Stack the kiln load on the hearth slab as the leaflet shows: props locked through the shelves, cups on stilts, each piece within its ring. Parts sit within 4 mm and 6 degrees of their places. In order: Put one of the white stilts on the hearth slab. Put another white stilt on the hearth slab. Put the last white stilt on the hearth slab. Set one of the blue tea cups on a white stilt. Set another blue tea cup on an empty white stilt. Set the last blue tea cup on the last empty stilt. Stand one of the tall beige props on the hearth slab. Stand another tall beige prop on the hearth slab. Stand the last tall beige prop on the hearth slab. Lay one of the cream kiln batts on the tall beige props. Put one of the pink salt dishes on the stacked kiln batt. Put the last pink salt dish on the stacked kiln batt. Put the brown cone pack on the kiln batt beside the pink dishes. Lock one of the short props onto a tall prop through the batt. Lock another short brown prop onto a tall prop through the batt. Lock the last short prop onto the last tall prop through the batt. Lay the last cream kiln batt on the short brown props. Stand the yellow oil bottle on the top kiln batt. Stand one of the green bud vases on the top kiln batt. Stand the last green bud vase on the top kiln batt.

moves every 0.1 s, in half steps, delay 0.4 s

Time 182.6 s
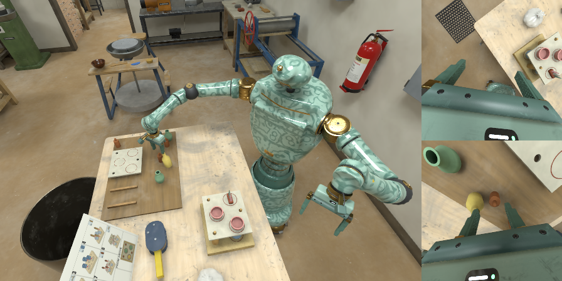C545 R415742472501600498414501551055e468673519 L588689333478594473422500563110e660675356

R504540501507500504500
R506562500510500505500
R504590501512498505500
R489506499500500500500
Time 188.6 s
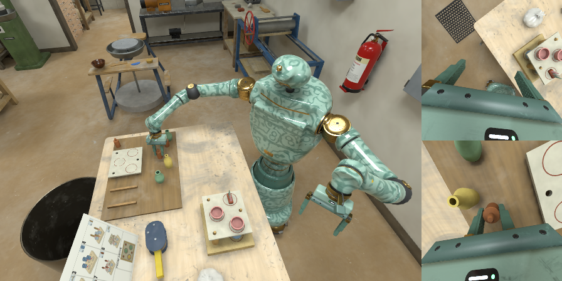C545 R415746471499597474400500503031e470676531 L588689333478594473422500563110e660675356

R579480430e497490489
R581482430e494492481
R583482429
R583482427
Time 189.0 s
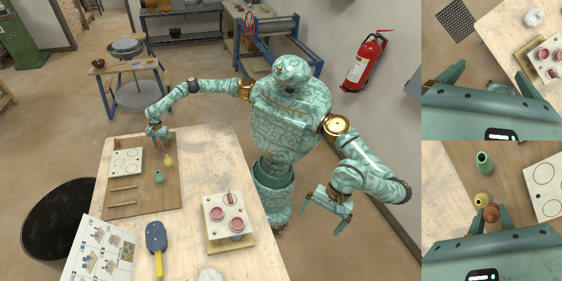C545 R423730463498597474400499502031e470670533 L588689333479594473422500563110e660675356

R583482427
R581484430
R580484432
R581482430
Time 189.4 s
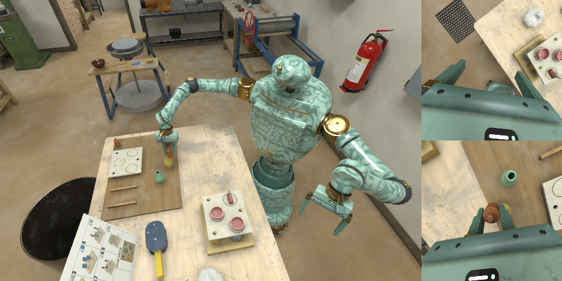C545 R441726448498597474400499502031e469668527 L588689333479594473422500563110e660675356

R583482429e497484434
R581484430e500482431
R581484430
R581482430
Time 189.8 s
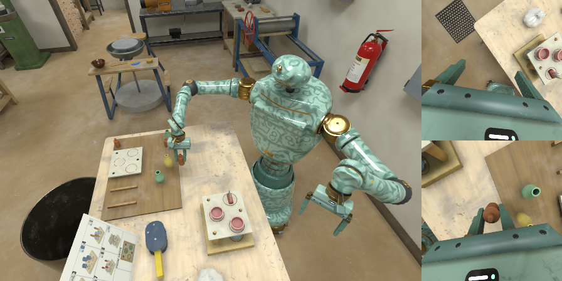C545 R459723432499597474400499502031e467667516 L588689333479594473422500563110e660675356

R581482430
R579482430
R580484432
R580484432500500500500
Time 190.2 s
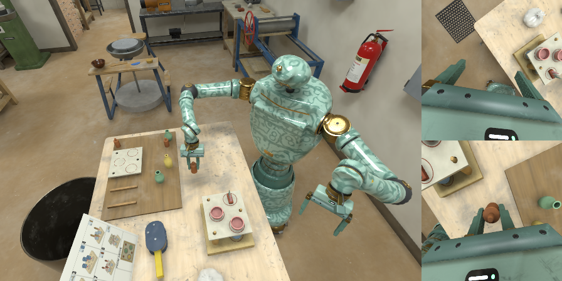C545 R477720416499597474400499502031e468663499 L588689333479594473422500563110e660675356

R581482430
R583484429
R581486430
R579492430
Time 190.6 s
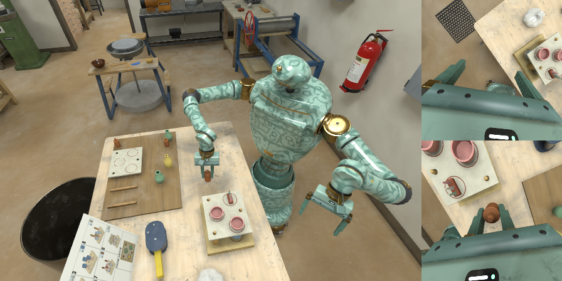C545 R494716400499597474400499502031e474660481 L588689333479594473422500563110e660675356

R577504431
R574516434
R560522449
R538522468
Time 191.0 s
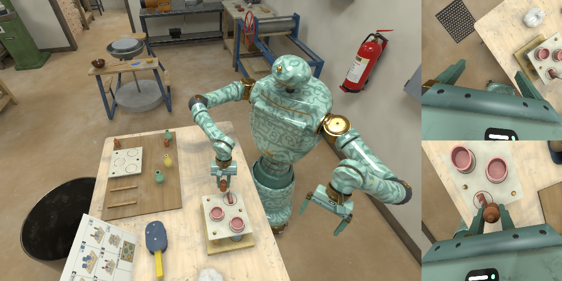C545 R512713384499597475400500502031e486658462 L588689333479594473422500563110e660675356

R518516484
hold
hold
hold
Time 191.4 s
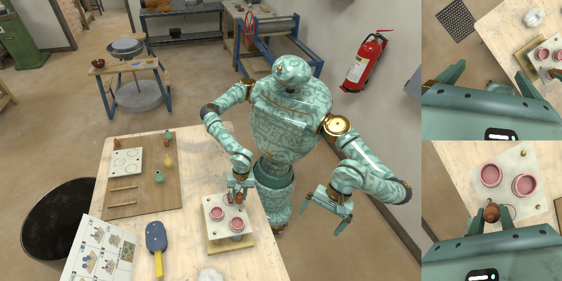C545 R527717371499597475400499502031e498661450 L588689332479594473422500563110e660675356

hold
hold
hold
R498498501
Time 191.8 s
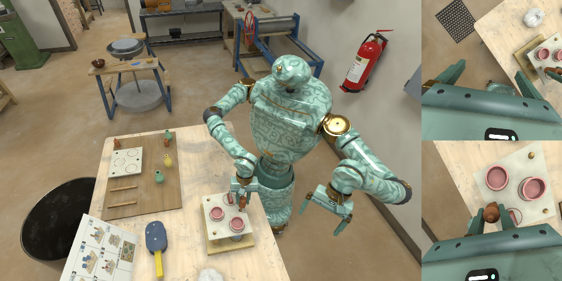C545 R528719370499597474400500502031e498661450 L588689333478594473422500563110e660675356

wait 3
R498518501498500499500
R496536501
R498538501
R500530500
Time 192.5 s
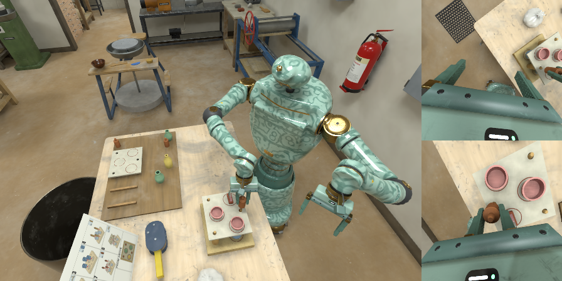C545 R527719370499597474400500502031e498661450 L588689333478594473422500563110e660675356

R501524502
R501520502
hold
R501502502499500498500
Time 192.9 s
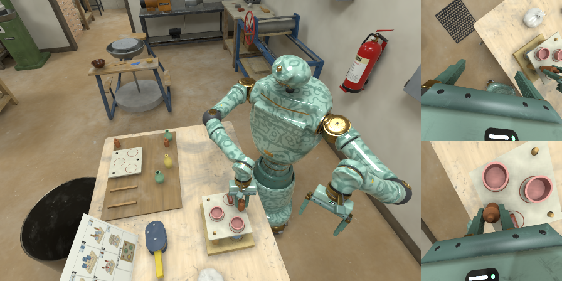C545 R527726370500596473400500502031e497666450 L588689333478594473422500563110e660675356

hold
hold
hold
hold
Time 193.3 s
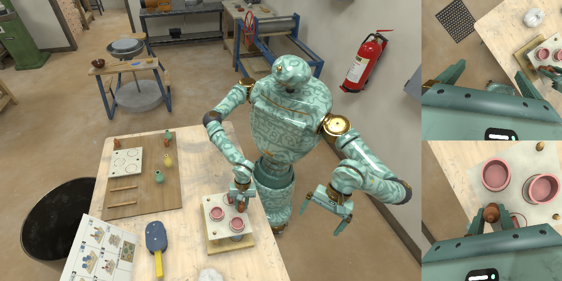C545 R527729370500596473400501502031e497668450 L588689332478594473422500563110e660675356

hold
hold
hold
R502498501500500500516
hold
R501498502
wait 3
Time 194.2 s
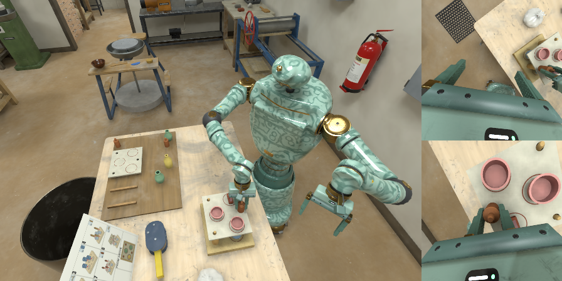C545 R527729370500596473400501502038e497668450 L588689333478594473422500563110e660675356

R501470502
R499442504
R488426516e484450515
R474428533e471448528
R456460555
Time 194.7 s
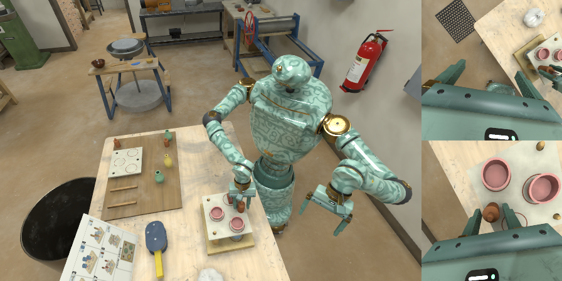C545 R527729370501596473400501502047e497668450 L588689333478594473422500563110e660675356

R441496574
R433514583
R433520583502500501503
R433522583
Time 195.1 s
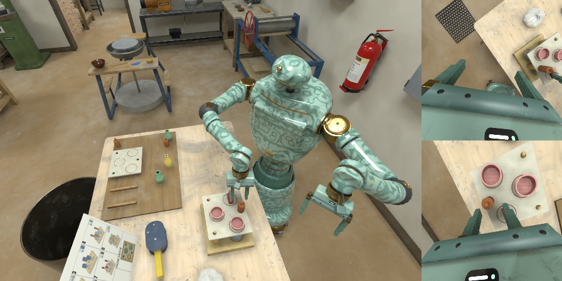C545 R522714377500596472400501502047e490658457 L588689333478594473422500563110e660675356

R435522582
R434520585
R434522585
R433522583
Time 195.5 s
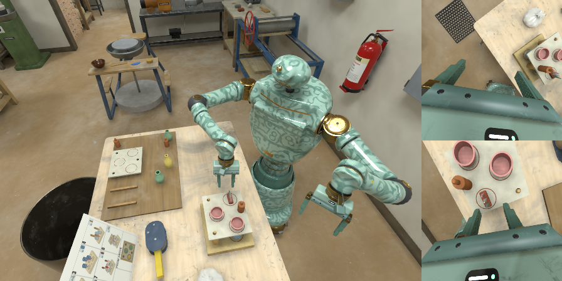C545 R509717392500596472400500502050e479659470 L588689333478594473422500563110e660675356

R433520583502500499504
R434522585
R435522584
R435520582
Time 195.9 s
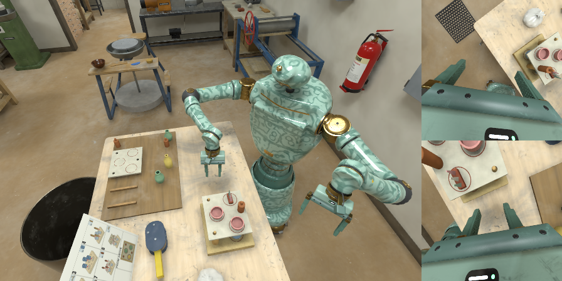C545 R495721410500596472400500502050e470662490 L588689333478594473422500563110e660675356

R434518580
R436520580
R436520580
R433520583500500500503
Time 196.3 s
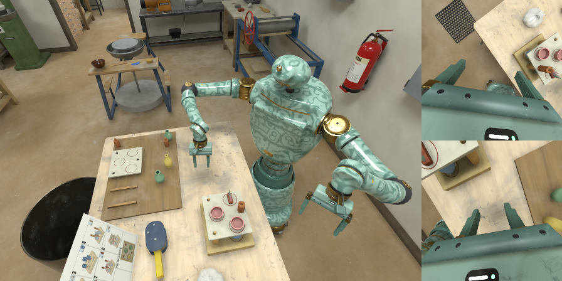C545 R478726430500596473400500502054e467667516 L588689333478594473422500563110e660675356

R434518580
R434518580
R434518580
R435520582
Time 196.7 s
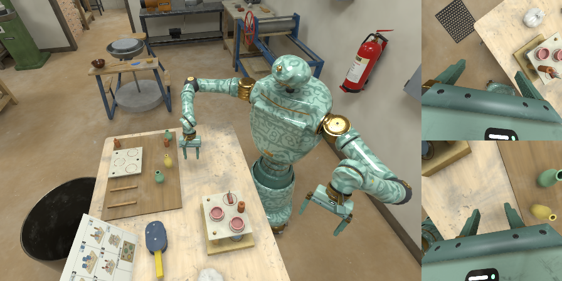C545 R464731448500596473400501502057e470669535 L588689333478594473422500563110e660675356

R436520580
R434518580
R434518580
R436520580
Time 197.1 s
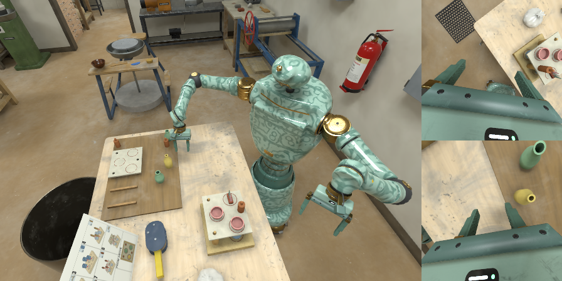C545 R449735466500596473400501502057e475670547 L588689333478594473422500563110e660675356

R434520580
R434518580501502502500
R438516577
R451516561501500502500
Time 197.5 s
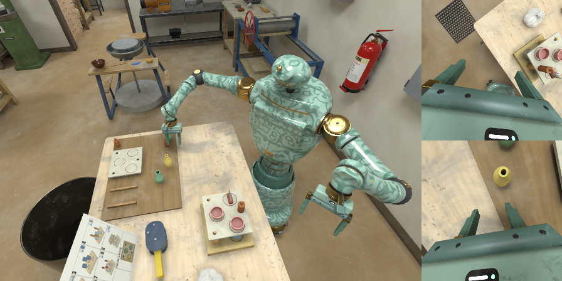C545 R435739484501596473400501502057e479670553 L588689333478594473422500563110e660675356

R465514542
R482506522
hold
hold
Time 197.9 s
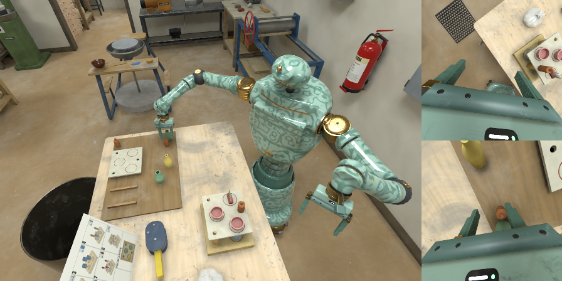C545 R422743500500596473400501502057e479670554 L588689333478594473422500563110e660675356

hold
R500500500
hold
R501514502
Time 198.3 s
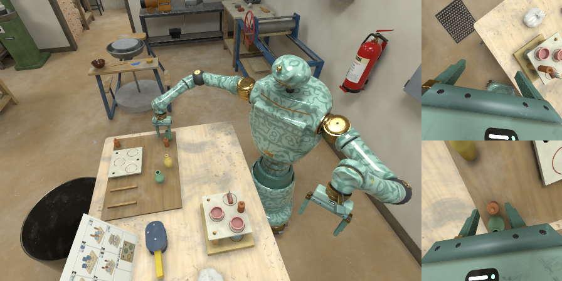C545 R420744503500596474400500502057e479671554 L588689333478594473422500563110e660675356

R501542502
R501558502
R501560502501502502500
R502550499
R501536502
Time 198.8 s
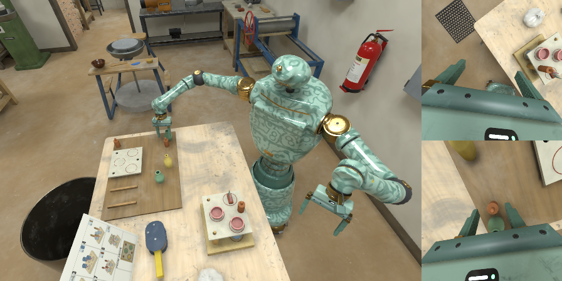C545 R419745503500597474400500502057e479671553 L588689333478594473422500563110e660675356

R501522502
hold
R500500500
hold
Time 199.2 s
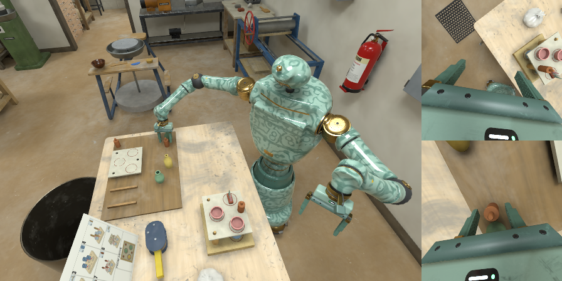C545 R420759503499597474400500503057e477676549 L588689333478594473422500563110e660675356

R500498500500500500460
R500498500500500500460
R500498500500500500460
R501500502500500500490
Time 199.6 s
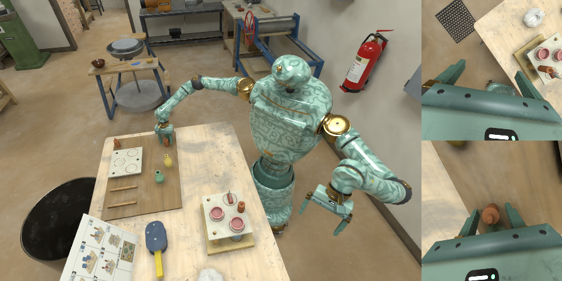C545 R420761503499597474400500503057e477676549 L588689333478594473422500563110e660675356

R501500502500500500490
R502500501500500500490
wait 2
R500500500
hold
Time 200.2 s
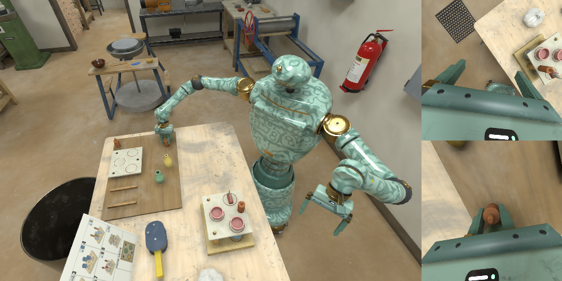C545 R419761503499597474400500503031e477676549 L588689333478594473422500563110e660675356

hold
R500472500
R500442500
R500416500
R502402499
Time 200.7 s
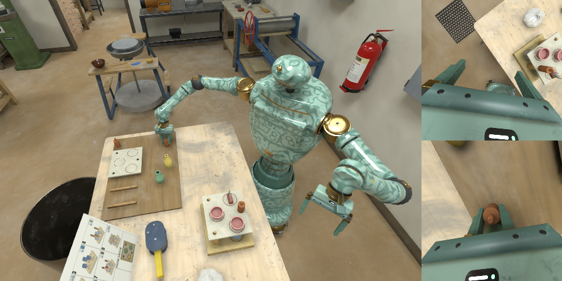C545 R420761503499597474400500503031e477676549 L588689333478594473422500563110e660675356

R500400500
R500404500
R500420500
R502444499
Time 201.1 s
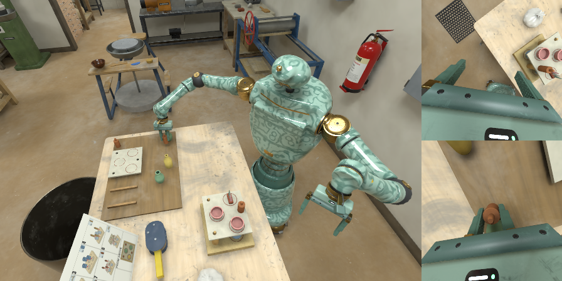C545 R419747503498597474400499503031e479671554 L588689333478594473422500563110e660675356

R500472500
R500492500
R500498500500498500500
hold
